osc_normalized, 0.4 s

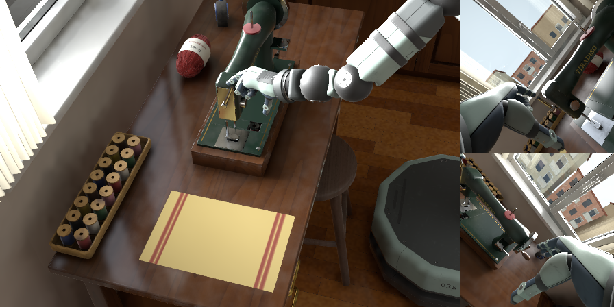R 466 58 356, 0 0 -100, 100 0 0, 81, tips 13 -10 103, 18 89 104, 3 90 105, -11 90 102. L 561 429 248, 44 -12 -89, -86 23 -46, 61, tips 12 11 103, 12 -89 103, 5 -36 62, -8 -34 56. Camera 267 1339 1109, 24 -63 -73, -95 -30 -6

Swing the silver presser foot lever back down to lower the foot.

[-0.003, 0.002, 0.001, 0.000, 0.000, 0.000, -1.00, 0.000, 0.000, 0.000, 0.000, 0.000, 0.000, 0.000, 0.000, 0.000, 0.000, 0.000, 0.000, -0.062, 0.002, -0.140, 0.004, -0.006, -0.001, -0.50, 0.000, 0.000, 0.000, 0.000, 0.000, 0.000, 0.000, 0.000, 0.000, 0.000, 0.000, 0.000]
